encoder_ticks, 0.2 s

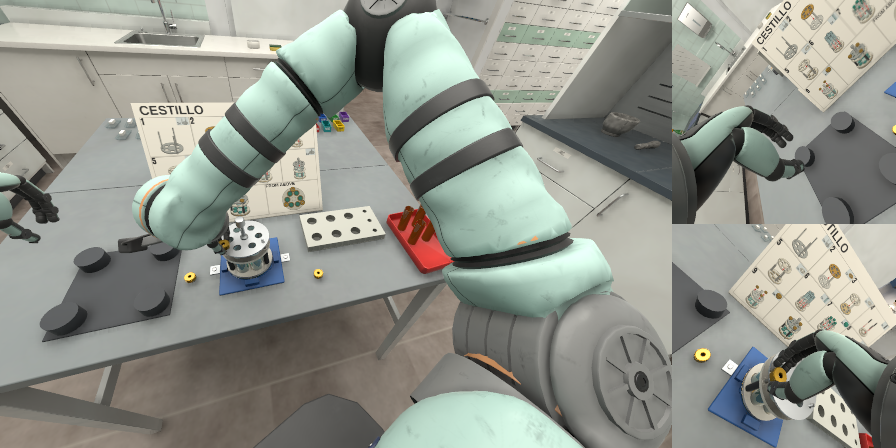R joints 129 39 -117 113 100 -80 150, 494 -76 115, 0 0 -100, 90 -45 0, 19, tips 11 24 104, 20 55 105, 6 56 105. L joints 119 63 -104 98 103 -54 60, 587 137 202, 0 -1 -100, -94 34 0, 28, tips 13 -19 105, 20 -59 106, 5 -60 106. Torso joints 221. Base. Camera 141 -50 496, 52 -47 -71, -60 -79 9
3517,2495,714,3333,3183,1134,3758,19,11,24,104,20,55,105,6,56,105,3408,2760,867,3162,3224,1433,2728,28,13,-19,105,20,-59,106,5,-60,106,221,0,0,2048

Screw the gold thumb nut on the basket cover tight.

3450,2611,764,3403,2986,1251,3492,20,11,23,104,20,56,105,6,57,105,3408,2760,867,3162,3224,1433,2728,28,13,-19,105,20,-59,106,5,-60,105,221,0,0,2048
